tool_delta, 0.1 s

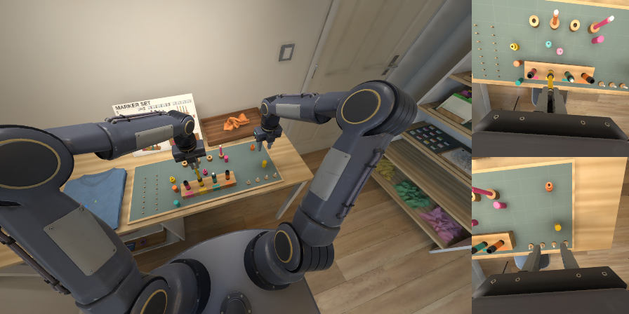R 133 557 487, 0 100 0, 96 0 28, 40. L -170 535 367, 0 100 0, 96 0 29, 9. Base. Camera 758, 0 79 61, 100 0 0

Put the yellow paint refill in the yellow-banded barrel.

R500500500 L500500506500500500497 B500500500
